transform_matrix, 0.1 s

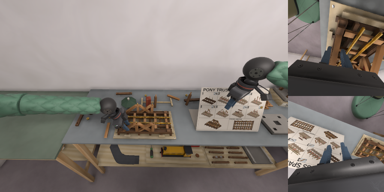R 542 -428 1162, 0 0 -100, -54 84 0, 30. L 529 114 965, 0 -39 -92, 100 1 0, 30. Base. Head 1 43. Camera 144 0 1594, 73 2 -69, 3 -100 0
right matrix: -0.840 -0.543 -0.004 0.542 -0.543 0.840 -0.003 -0.428 0.005 0.000 -1.000 1.162; gripper: 0.030
left matrix: -0.010 1.000 0.001 0.529 0.919 0.010 -0.393 0.114 -0.393 -0.003 -0.919 0.965; gripper: 0.030
base: 0.000 0.000 0.000
head: 0.025 0.750

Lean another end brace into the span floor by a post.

right matrix: -0.840 -0.543 -0.004 0.541 -0.543 0.840 -0.003 -0.428 0.005 0.000 -1.000 1.162
left matrix: -0.012 1.000 0.001 0.529 0.920 0.011 -0.393 0.114 -0.393 -0.003 -0.920 0.967
head: 0.023 0.749
